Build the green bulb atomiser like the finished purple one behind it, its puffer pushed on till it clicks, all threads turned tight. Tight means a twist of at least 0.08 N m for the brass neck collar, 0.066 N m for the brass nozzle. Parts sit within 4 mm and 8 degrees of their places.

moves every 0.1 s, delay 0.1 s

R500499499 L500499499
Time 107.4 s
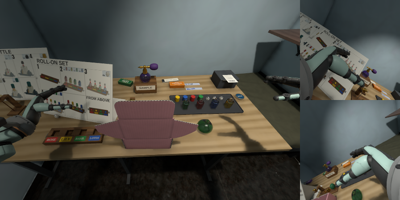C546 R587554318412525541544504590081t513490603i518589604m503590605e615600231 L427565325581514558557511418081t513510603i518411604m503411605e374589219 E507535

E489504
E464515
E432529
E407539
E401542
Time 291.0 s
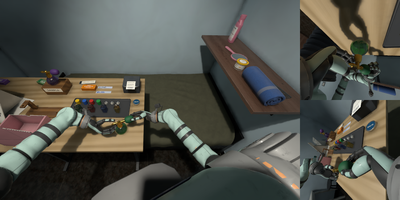C551 R477638336408494461465557575028t514516605i517556605m504557605e566623273 L455637327594500535477425562016t513475605i520446605m505446605e398592257 E476548

hold
L501498498t500498500m500502500
Lt500496500i500504501m500504500
L501498498501500500500
Lt500499500i500501500m500501500
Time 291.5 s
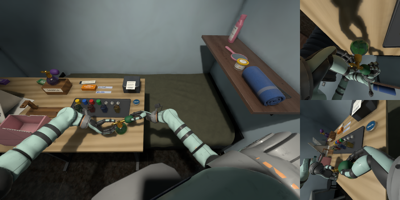C551 R477638336408494461465557575028t515516605i517557605m504557605e566623273 L456637327594500535477424561012t513473605i520448606m505448605e398592257 E476548

L501498499501500501500t500492498i499503499m500504499
L501498499505500502500t499499500i500501500m500501500
L500499499521500508500
L500499498538499514500e487513468
L500498498547500518500
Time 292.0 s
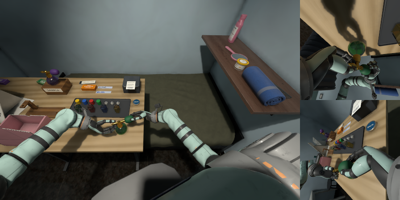C551 R477638336408494461465557575028t515516605i517557605m504557605e566623272 L456637327594500535484411543009t512472605i520450606m505451605e396593253 E476548

L500498498550500519500
L501498498550500519500t500498499
L501498499551499519500
L501498499551499518500i500501499
L501499498550499518500
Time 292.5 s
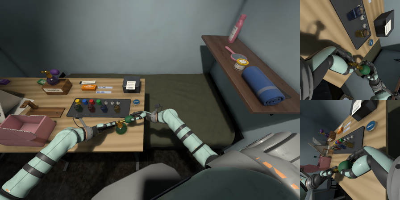C551 R477638336408494461465557575028t515516605i517557605m504557605e566623273 L456637327594500534518414452008t513471604i520449606m505450605e395604233 E476548

L502499498546499517500i499502499e531528472
L501499499540499515500m501500500e550533476
Rt502527492 L500500500532499512500e561532481
L500500499518499506500t500500501
hold
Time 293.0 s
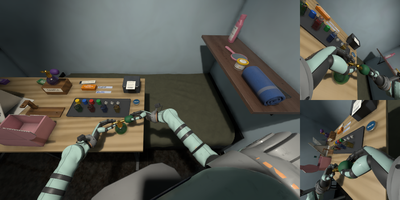C551 R477638336408494461465557575028t514516605i517557605m504557605e566623273 L456637327594501534533474410009t513471604i520449605m506450605e416620218 E476548

Li500503499
hold
Lt500499499
hold
Lt501500499i499501500
Lt501506499i499495500m499493499
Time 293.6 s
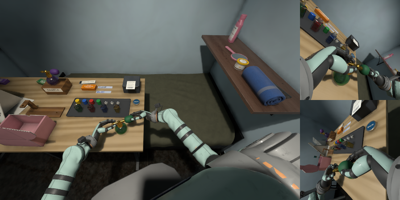C551 R477638336408494461465557575028t514516605i517557605m504557605e566623273 L456637327594500535534476409009t512471605i520451605m506450605e419621217 E476548

Lt501513499i500488500m499486499
Lt500516500i500482499m499482499
Lt499512500i500487500m500489500
Lt499506500i500494500
Lm500500501
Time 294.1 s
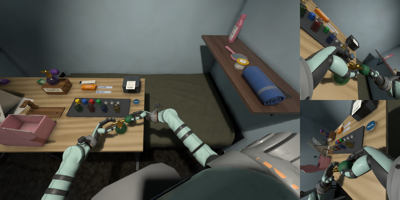C551 R477638336408494461465557575028t514516605i517557605m504557605e566623273 L456637327594500535534476409039t513485604i520435605m505434605e419621217 E476548

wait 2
L500498499
hold
L496498497495500498500
L491499495489499496500
L486499494484500494500
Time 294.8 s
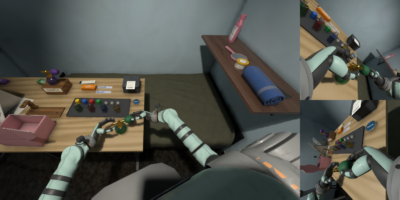C551 R477638336408494461465557575028t514516605i517557605m504557605e566623273 L454637326594500535534470411041t512488604i520434605m505434605e417620217 E476548

L484498493481500492500
L486498493483500493500
L490498495488500496500
L495498497494501498500
hold
